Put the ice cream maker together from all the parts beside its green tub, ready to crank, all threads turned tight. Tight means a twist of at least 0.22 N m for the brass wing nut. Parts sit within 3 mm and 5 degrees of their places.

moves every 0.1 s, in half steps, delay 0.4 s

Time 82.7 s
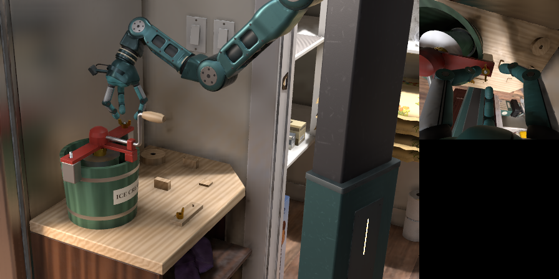C523 R444669697498600501571501570048t500474649i527515653m466520652e511631675

R582528506516482526500
R581542496518478522500
R577558483516474515500
R569570468514472506500
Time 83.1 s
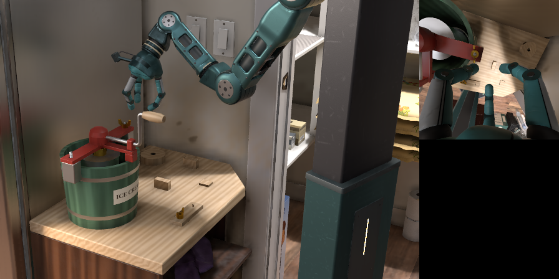C523 R457664701480598509565507575046t500469652i527516653m472516652e525641672

R562576458513472502500
R555576451510472499500
R551572447510470496500
R549570441510470493500
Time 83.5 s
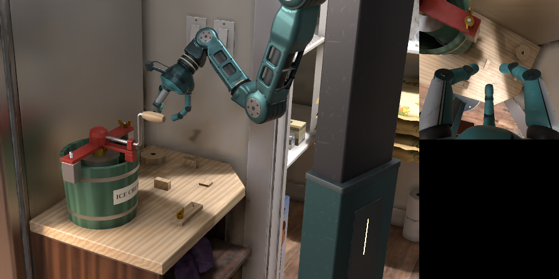C523 R474672700462591516551507586046t500469652i527516653m473516652e544650661

R542570434507470490500
R531566427505472485500
R514560427501476477500
R495552431498480472500
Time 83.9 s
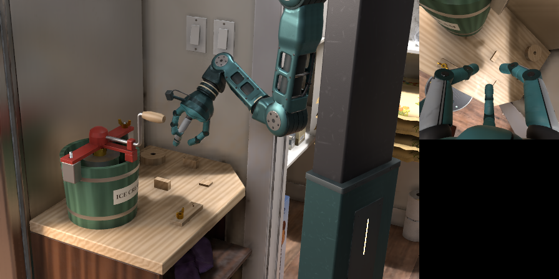C523 R487688690458590515532499595046t500469652i527516653m473516652e556653648

R481548436495484469500
R474544440493486466500
R471544445491490467500
R469544452492492471500
